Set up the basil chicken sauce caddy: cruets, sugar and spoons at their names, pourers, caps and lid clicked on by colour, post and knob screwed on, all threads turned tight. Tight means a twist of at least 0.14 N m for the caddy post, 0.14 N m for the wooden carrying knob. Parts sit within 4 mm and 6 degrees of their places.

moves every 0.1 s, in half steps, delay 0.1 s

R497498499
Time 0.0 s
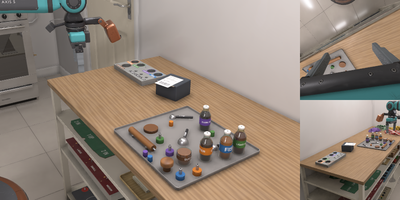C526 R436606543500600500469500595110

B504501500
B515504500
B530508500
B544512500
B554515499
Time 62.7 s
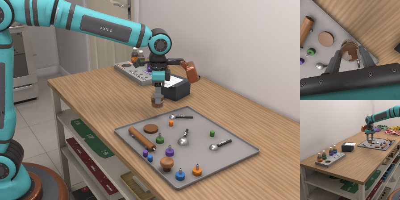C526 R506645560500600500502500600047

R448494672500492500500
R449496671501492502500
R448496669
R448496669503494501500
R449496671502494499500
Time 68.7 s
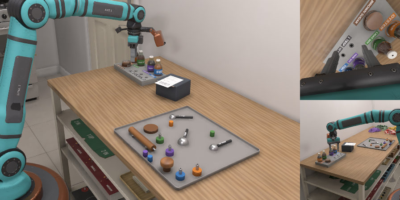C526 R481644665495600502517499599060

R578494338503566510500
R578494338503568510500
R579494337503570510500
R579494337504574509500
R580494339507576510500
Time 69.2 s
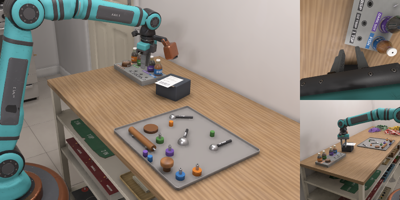C526 R496643635490599508558499581028

R580494339507578510500
R580496339509578509500
R581494341510580506500
R583494340509580504500
R583494340511582504500
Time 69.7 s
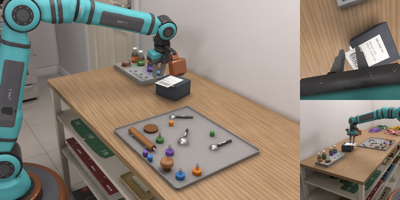C526 R512642605491598519591500542028

R585494339511582504500
R585494339512580501500
R586494341512580501500
R585494339511578499500
R587494340512576496500
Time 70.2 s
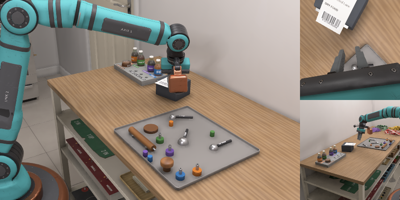C526 R528642575502596529600500490028

R586494338512574496500
R586494338511572495500
R587494335509570496500
R586494336508566494500
R586494336506562495500
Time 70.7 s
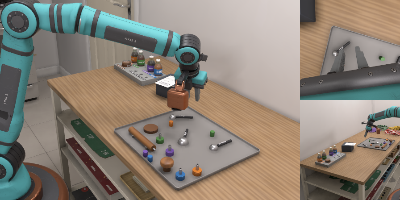C526 R544641544519593531584501446028

R586500336505558493500
R585510339504554494500
R578526351504548494500
R567542370504540494500
R547556407502528495500
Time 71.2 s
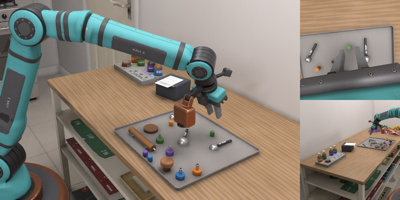C526 R559644514532591526561501421028

R529560443500518496500
R513544473
hold
hold
hold
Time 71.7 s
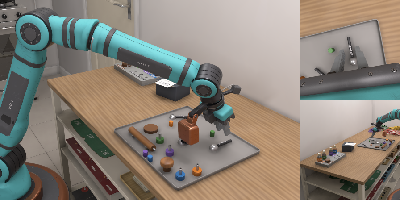C526 R563652507536591523555500416028

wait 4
R498496505
hold
hold
hold
R496498502
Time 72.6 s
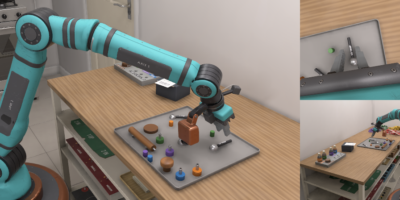C526 R563652507536591523555500416028

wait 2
R496514502
R496530500
R497548499
R497556499
R498552501
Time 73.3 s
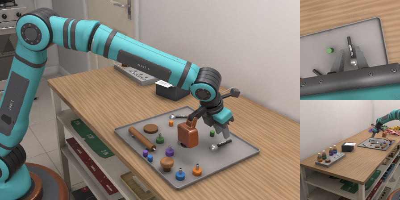C526 R563657507536591523555500416028

R496544502
R498528501
hold
hold
hold
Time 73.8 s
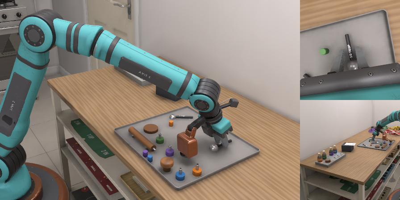C526 R563664507536591523555500416028

R496498502500500500472
hold
hold
hold
hold
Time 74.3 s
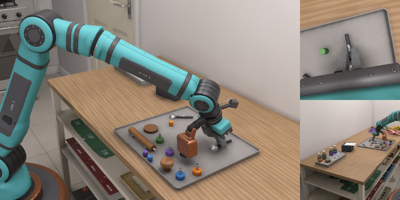C526 R563664507535591523555500416008

hold
R496478502
R492460506498496501500
R475446526496490504500
R453444553492482511500
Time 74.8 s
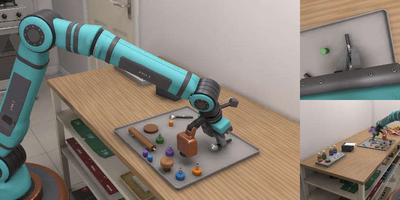C526 R563662507535591523555500417008

R427452586488472515500
R405462610483462520500
R393472625479454524500
R387478631475448526500
R386484633471442526500
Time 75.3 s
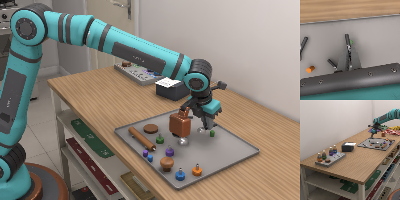C526 R548654525520596520571499430008

R387486635465438524500
R389486636460434522500
R394484636457432522500
R400484635453428517500
R405482637451426514500
